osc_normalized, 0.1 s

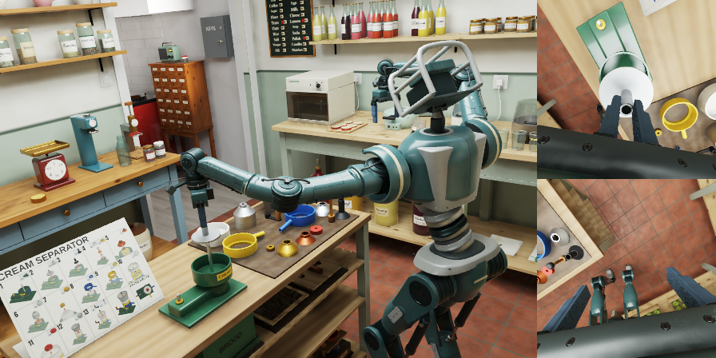R 476 -203 397, 0 0 -100, 0 -100 0, 110. L 311 715 263, 1 0 -100, 95 -31 1, 18. Base. Camera -955 1119 870, 83 -43 -35, -49 -87 -10

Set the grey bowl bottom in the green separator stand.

[0.000, 0.000, 0.000, 0.000, 0.000, 0.000, -1.00, -0.007, -0.002, -0.026, 0.000, 0.000, 0.000, 0.83, 0.000, 0.000, 0.000]
